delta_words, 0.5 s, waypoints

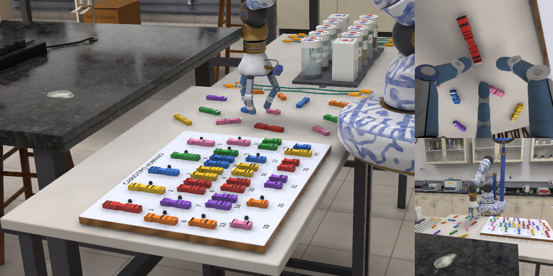R 99 585 1772, -1 100 0, -99 0 -13, 41, tips 0 -28 147, 24 14 147, -25 14 147. Base. Camera 1506, -2 35 93, 100 5 0

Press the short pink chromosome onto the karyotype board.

R right 50 down 7 away 114 cw 14 open 1t500500500i500500500m500500500 B500500500
